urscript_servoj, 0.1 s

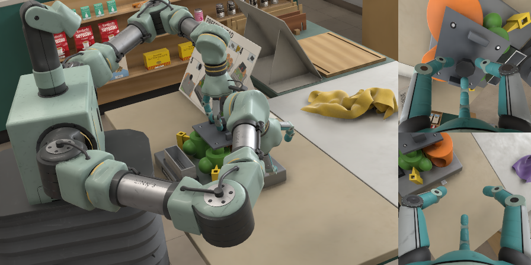R joints 88 45 -77 119 -117 74 -80, 500 -67 210, 32 55 -77, 74 -65 -16, 77, tips 0 -46 147, 41 24 147, -40 23 147. L joints 106 48 -100 119 -113 104 -74, 427 215 162, 0 0 -100, -37 -93 0, 46, tips 0 31 146, 27 -16 147, -27 -16 147. Torso joints 339. Base. Camera 231 -1276 950, 8 88 -48, 98 -15 -12
servoj([1.5331, 0.7771, -1.3392, 2.0816, -2.0419, 1.2923, -1.3936]) # right
rq_move(117) # right
set_thumb([0.000, -0.046, 0.147]) # right
set_index([0.041, 0.024, 0.147]) # right
set_middle([-0.040, 0.023, 0.147]) # right
servoj([1.8550, 0.8291, -1.7540, 2.0760, -1.9656, 1.8161, -1.2911]) # left
rq_move(172) # left
set_thumb([0.000, 0.031, 0.146]) # left
set_index([0.027, -0.016, 0.147]) # left
set_middle([-0.027, -0.016, 0.147]) # left
set_torso([0.339])
set_base([0.000, 0.000, 0.0000])

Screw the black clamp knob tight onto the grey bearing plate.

rq_move(116) # right
set_index([0.040, 0.023, 0.147]) # right
servoj([1.8003, 0.8323, -1.6826, 2.0728, -2.0116, 1.8799, -0.6745]) # left
rq_move(171) # left
set_index([0.027, -0.015, 0.147]) # left
set_base([0.000, 0.000, -0.0005])
